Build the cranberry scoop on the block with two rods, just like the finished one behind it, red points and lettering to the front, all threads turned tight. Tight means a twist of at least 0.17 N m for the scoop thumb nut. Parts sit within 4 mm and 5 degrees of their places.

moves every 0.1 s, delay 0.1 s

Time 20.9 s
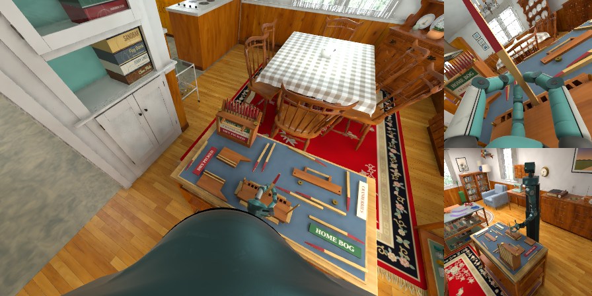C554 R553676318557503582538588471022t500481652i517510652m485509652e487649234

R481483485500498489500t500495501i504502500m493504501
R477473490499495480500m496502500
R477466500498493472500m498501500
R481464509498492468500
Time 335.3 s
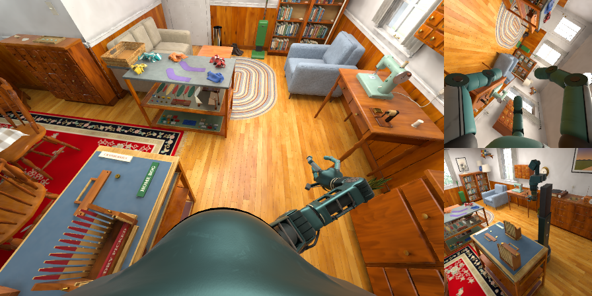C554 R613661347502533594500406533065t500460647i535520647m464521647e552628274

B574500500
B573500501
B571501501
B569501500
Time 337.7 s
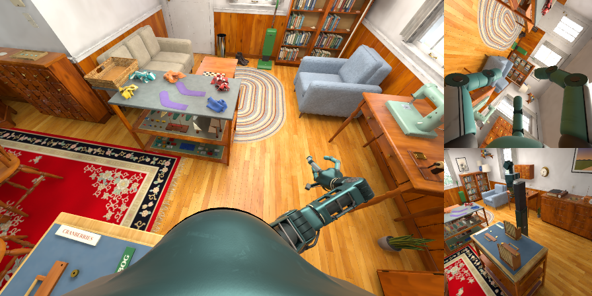C554 R613661347502533594500406533065t500460647i535520647m464521647e552628271

R499500502 B502500540
R499500501 B502500546
B503500553
R499500500 B504500559
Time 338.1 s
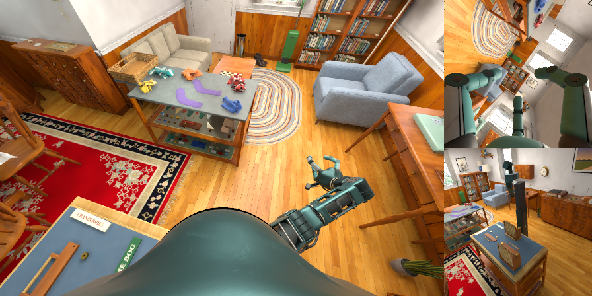C554 R612661347502533594500406533065t500460647i535520647m464521647e551628271

B504500564
B504501568
R499500501 B504501572
B504501575
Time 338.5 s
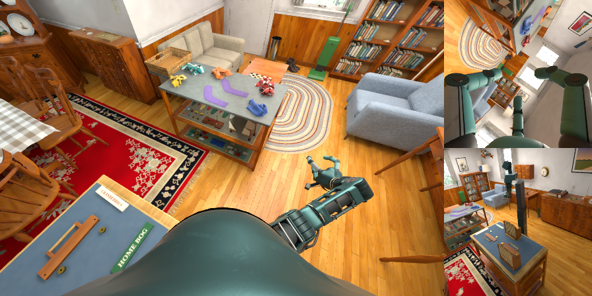C554 R612661347502533594500406533065t500460647i535520647m464521647e551628271

B504501578
B504501581
B504501583
B505501583
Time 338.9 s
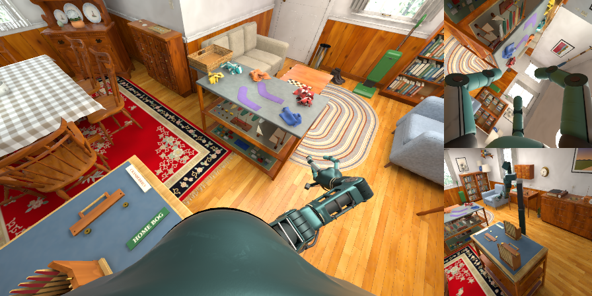C554 R612661348502533594500406533065t500460647i535520647m464521647e550628272

B505501583
B505501583
B504501582
B504501580
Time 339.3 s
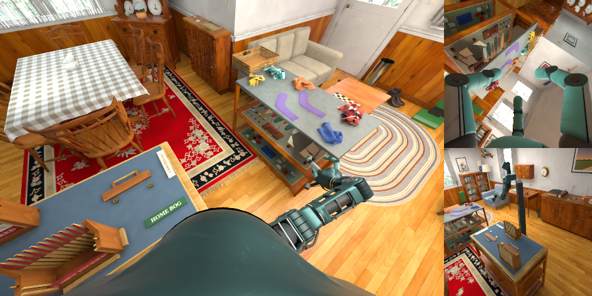C554 R612661347502533594500406533065t500460647i535520647m464521647e550628271

B504501578
B504501576
B504501572
B503501567
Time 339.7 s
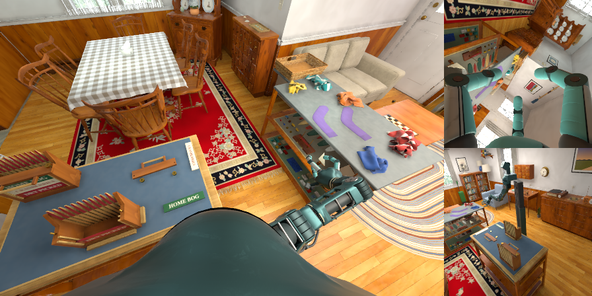C554 R612661347502533594500406533065t500460647i535520647m464521647e551628271

B503501562
B503501558
R500499499 B503501552
B502501545
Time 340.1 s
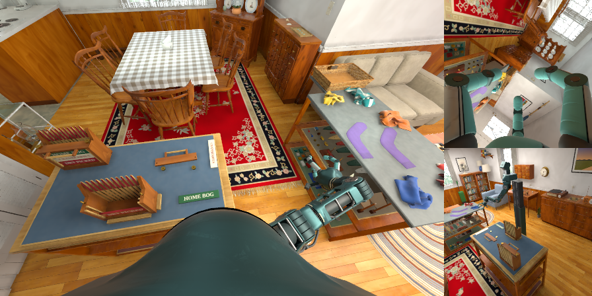C554 R612661347502533594500406533065t500460647i535520647m464521647e551628271

R501500499 B501501539
B501501533
B501501526
B501501518
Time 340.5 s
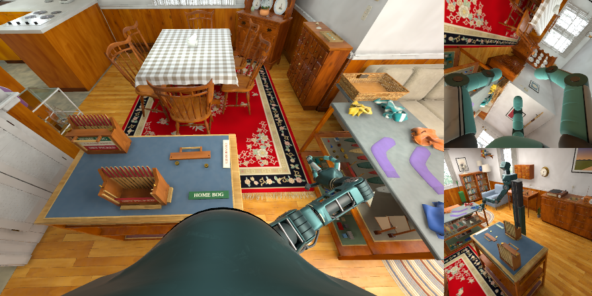C554 R612661347502533594500406533065t500460647i535520647m464521647e552628270

R501500499 B500501510
hold
hold
R493502503499495497500t500499501i501500501m500500501 B500500500
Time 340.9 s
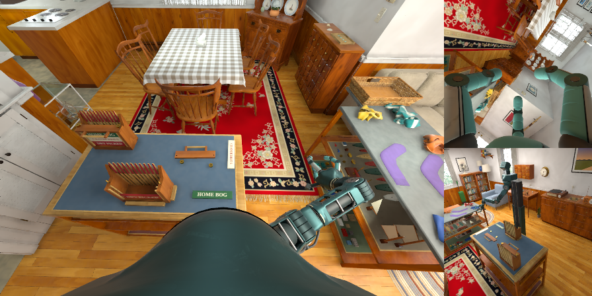C554 R613661347502533594500406533065t500460647i535520647m464521647e552628269

R484505508498489493500
R473509514496483488500
R466512517495478485500
R462513519494475483500
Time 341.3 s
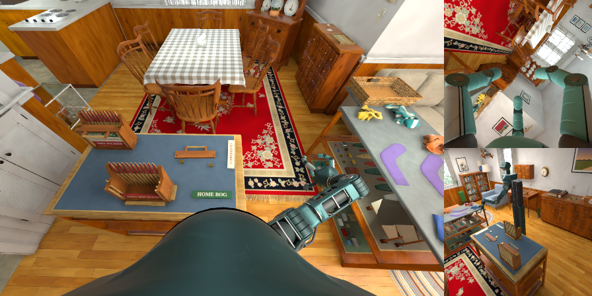C554 R604664351488538592481408535066t500459648i536521648m464521648e549629273

R461513519494473482500
R460513520495473482500
R460513519495473483500
R460512519495473483500
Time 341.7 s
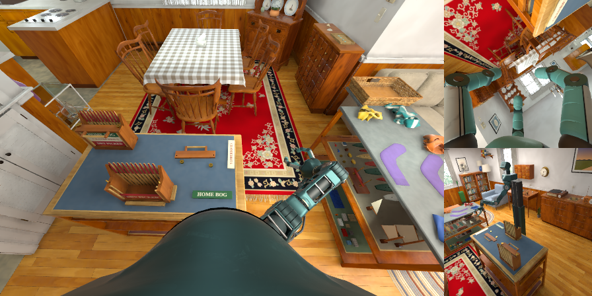C554 R586670359465551579445421527066t500459648i536521648m464521648e543630279

R460512519495473483500
R459512519495473482500
R459512518495473482500
R459512517495473482500
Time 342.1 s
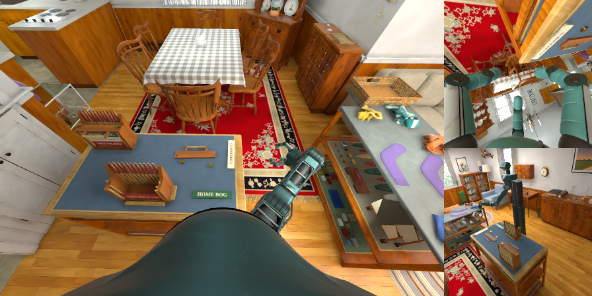C554 R568676367453568557420441504066t500459648i536521648m464521648e536630286

R459512517495473483500
R458511516496473483500
R458511516496474483500
R458511515496474482500
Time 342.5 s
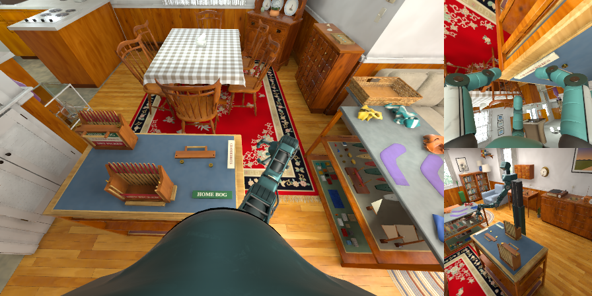C554 R550682373455583532411463472066t500459648i536521648m464521648e526630293

R458510515496473482500
R457510514497473483500
R457510513497473483500
R458510512497473483500
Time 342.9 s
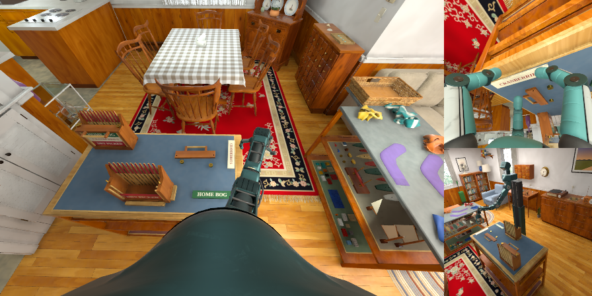C554 R532687379470595511422483439066t500459648i536521648m464521648e515629299

R461511510498475484500
R471517507499482488500
R482522504499489492500
R492520502500495496500
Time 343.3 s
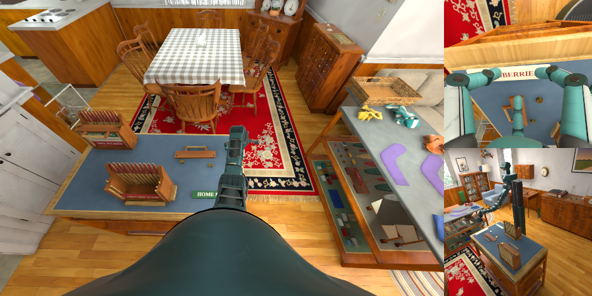C554 R519693382489599501443495418066t500459648i536521648m464521648e507627302

R497514501500498499500
R500507500
hold
hold
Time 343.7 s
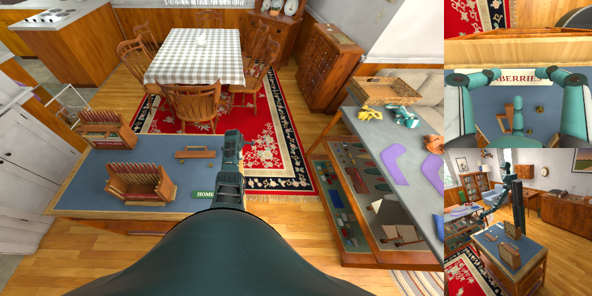C554 R517698383492600500446495416066t500459648i536521648m464521648e506627303

R500500499
hold
hold
hold
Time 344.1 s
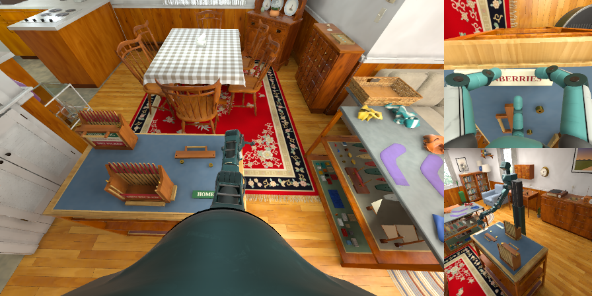C554 R517698382491600500446495416066t500459648i536521648m464521648e506627303

hold
R500507500
R500514501
R500517501501500500500
R500516501
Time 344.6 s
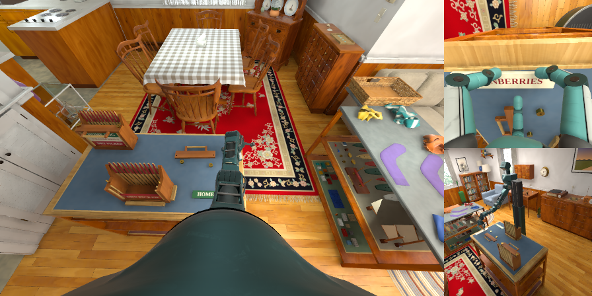C554 R517702383491600500446495416066t500459648i536521648m464521648e506625305

R500516500
R500515500
R500516499t500504495i494496493m505497492
R500516499499499501500t500509490i489493490m510494488
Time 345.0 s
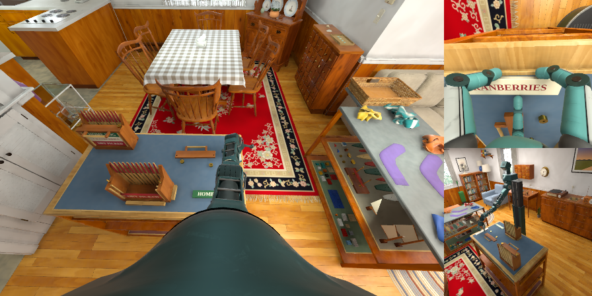C554 R518705385492600502446497416066t500460647i537521646m465520648e507621311

Rt500513490i486492492m510494490
Ri489494496m498501503
Ri490494498
Rm498501506
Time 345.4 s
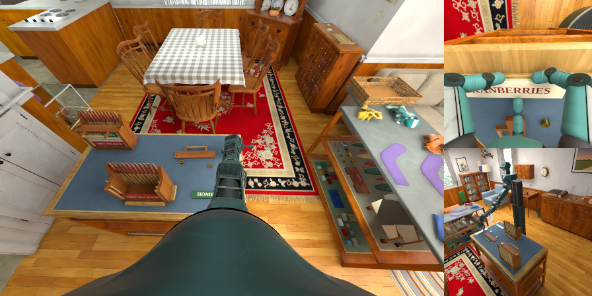C554 R517707384491600502446497416049t500469638i527516639m469518639e507621309

Rt500505499
Rt500507499i498499499
Rt500507499
hold
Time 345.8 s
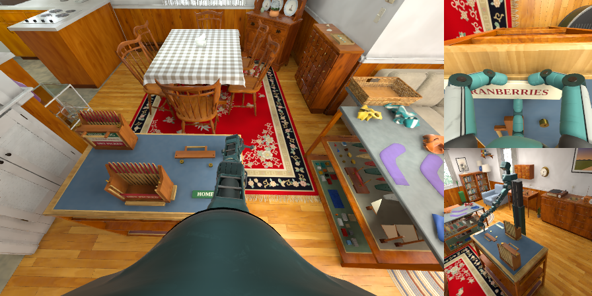C554 R517707384490600502446496416047t500473638i524514638m465520642e507621309

Rt500509498
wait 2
Rt500507498i499499499
R496506497t500503497i497498498m506497499
Rt500505496i494497497m510495498
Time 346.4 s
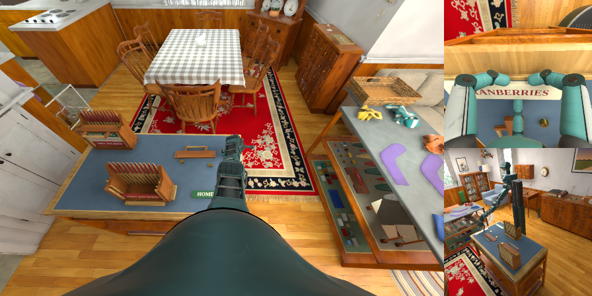C554 R518707384490600502446496416045t500476638i523513637m465520643e507621309

Rt500507495i492495495m513493496
Rt500508496
hold
hold
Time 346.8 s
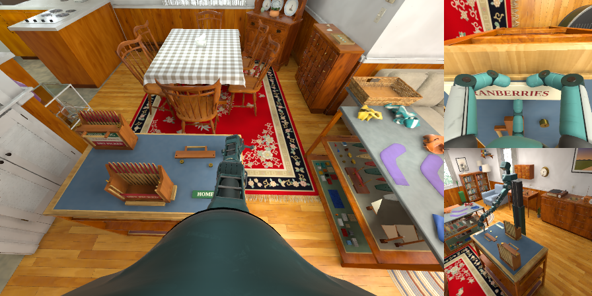C554 R518708384490600502446496416042t500477636i521512635m465520642e507621309

R497502498
R497498498
R497492498
R496487498t500502500i498499500m508495499
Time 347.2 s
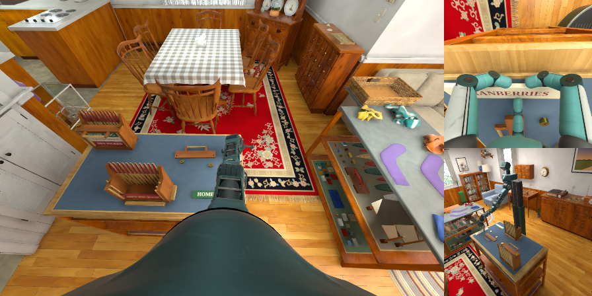C554 R517706383491600501446496416036t500480635i518510634m467519642e507623306

R494479499501498498500
R489472497503496496500t500502499i499499500m509495497
R477470492507492491500i498499499m510494496
R465470488510488487500t500503498i497498498m511494495
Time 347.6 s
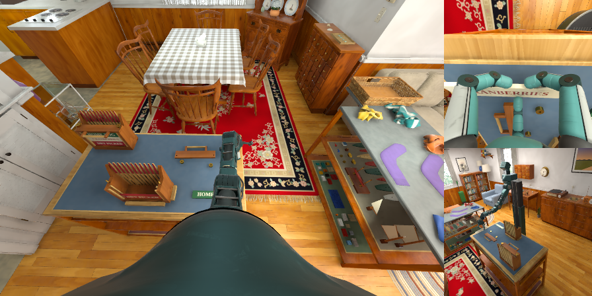C554 R512695382498600506452504412036t500480635i518510634m467519643e502632297

R458468483513486485500
R455465479514485485500
R455464475515484485500
R457463474515484486500
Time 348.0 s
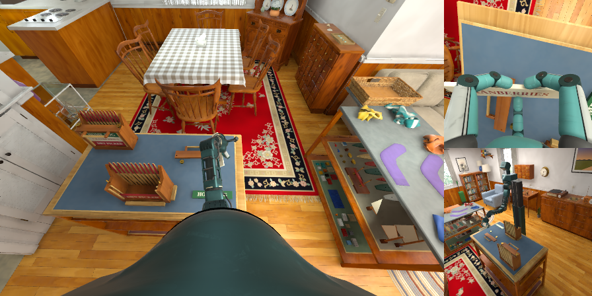C554 R494680374516595528476531408035t500481635i517510634m467519643e494643278

R459463473515485487500
R460463472514485487500
R460463470513485488500
R461463470513485489500
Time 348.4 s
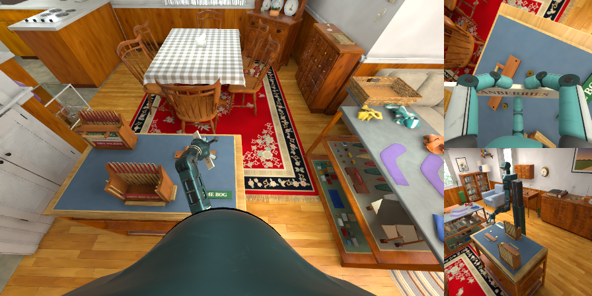C554 R477663362524582552504553415035t500481635i517510633m467519643e491648262

R462464469513485489500
R461465468513485489500
R461466467513486489500
R460468466512486489500
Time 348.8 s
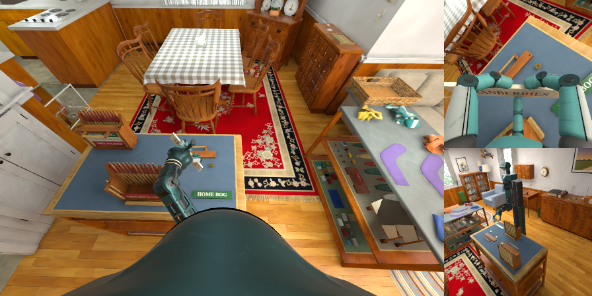C554 R460647348523566572531565430035t500481635i517510633m467519643e493650252

R459472465511485489500
R457476464511485489500
R455483464511485488500
R452491465510485487500
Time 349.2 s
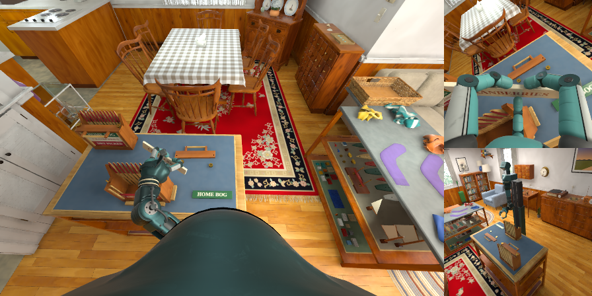C554 R442636333516549586555568451035t500481635i517510633m467519643e495650247

R450504467508486486500
R449516471506487485500
R451526475504488485500
R454531478503488486500
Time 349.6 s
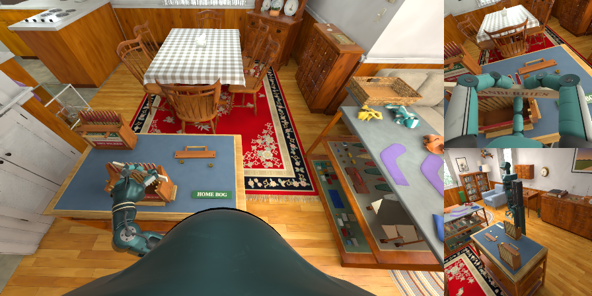C554 R421641320508538592576557470035t500481635i517510633m467519643e491650247

R464530485503490489500
R475526492502493493500
R486520498500496496500
R493513501499498498500
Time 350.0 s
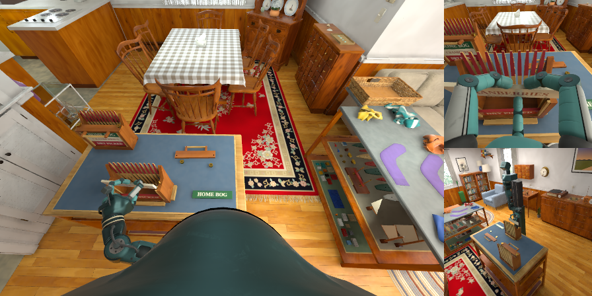C554 R409653316503534594586548480035t500481635i517510633m467519643e487649247

R498508502
hold
hold
hold
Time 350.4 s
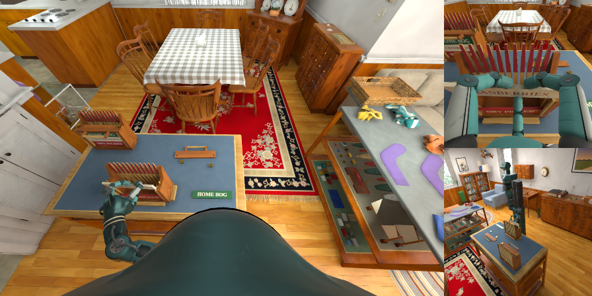C554 R408655316502534594586547481035t500481635i517510633m467519643e487649247

hold
hold
R500499500
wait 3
R500502502498499500500
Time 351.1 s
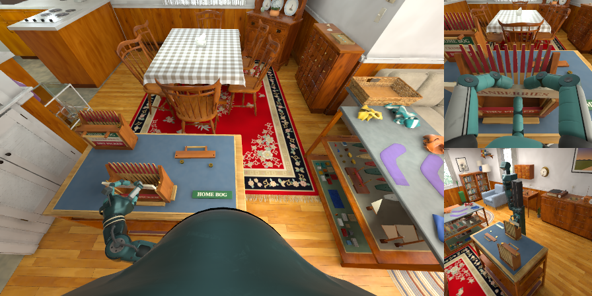C554 R408654316502535594586547481035t500481635i517510633m467519643e487649247

R500504504495497500500
R499504504494497500500
R499503503494498500500
hold
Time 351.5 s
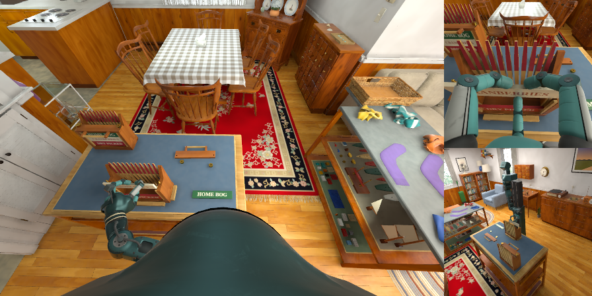C554 R408656318499542591587545480035t500481635i517510633m467519643e487649247

hold
hold
hold
R500502500500499501500
R499504500
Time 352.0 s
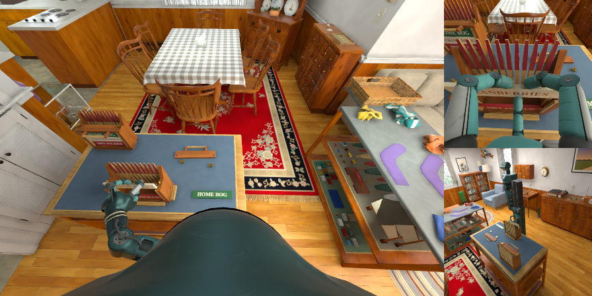C554 R408657318498543590587546480035t500481635i517510633m467519643e488649247

R500505500
R500504499
R500503499499500500500
hold
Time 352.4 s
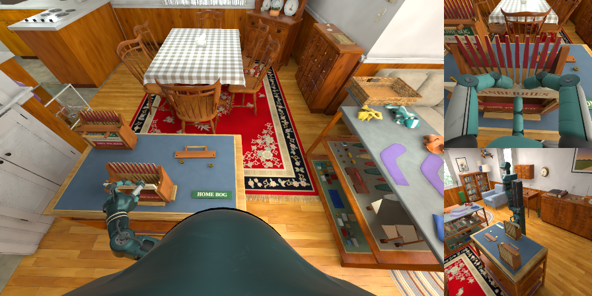C554 R407659318498543590587546480035t500481635i517510633m467519643e488649247

hold
R500507501
R500515501
R501523500
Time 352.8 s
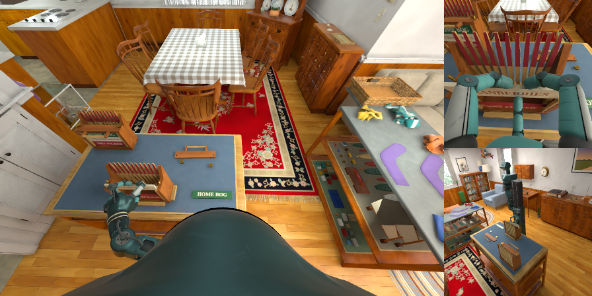C554 R407662318498543590587546480035t500481635i517510633m467519643e488649247

R500527500
R500528500
R500527500
R500522500
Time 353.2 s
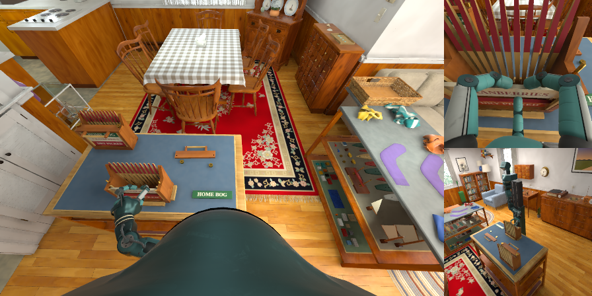C554 R408674318498543590587546480035t500481635i517510633m467519643e488649247

R500515500
R500508500
hold
hold
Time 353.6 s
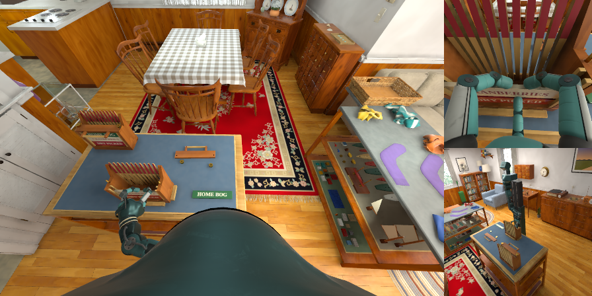C554 R407678318498543590587546480035t500481635i517510633m467519643e487649247

hold
R500500499t500501499i500500501m510494496
Rt500494506i506503506m506496499
R500500498t500484510i511506508m501499501
R500500497t500480510i515509510m499500502
R500500496t500483506i515509509m499501502
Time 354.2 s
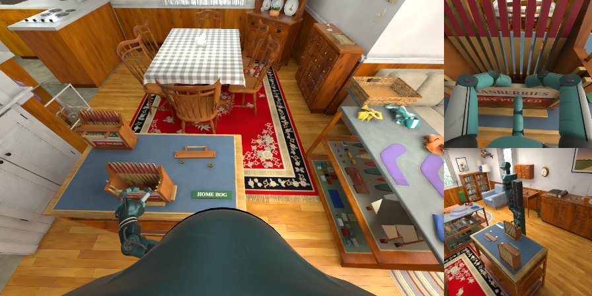C554 R407678317498543590587546480047t500471642i524514640m467519644e487649247

R500499494t500493502i508505505
R500497488499501501500t500496503
R500493482499502503500t500501500i500500499
R499486482496505510500t500499502i501501502m499501503
